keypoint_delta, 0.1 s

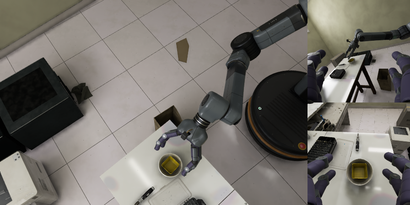R 26 1037 238, -53 65 -54, -71 0 70, 120, tips 22 -70 176, 22 70 177, -22 70 176, -22 -70 177. L 576 880 124, -87 7 49, 47 40 79, 151, tips 22 88 176, 22 -88 176, -22 -88 176, -22 88 176. Camera 1164, -5 91 42, 100 5 0

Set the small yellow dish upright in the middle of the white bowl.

R519471518522500479478501522t500486500i500518500m500518500r500482500 L500500500
